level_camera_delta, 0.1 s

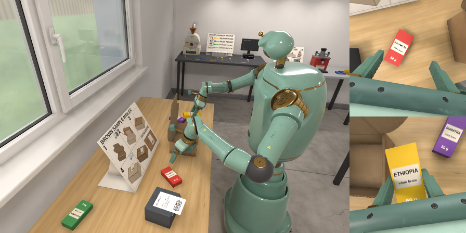R 138 661 1251, -39 92 -2, -6 0 100, 53. L 38 640 792, -29 93 23, 62 0 78, 93. Base. Camera 785, 1 48 88, 100 -3 0

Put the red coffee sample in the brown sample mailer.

R491500452499511498490 L488532489498516499500 B500500500
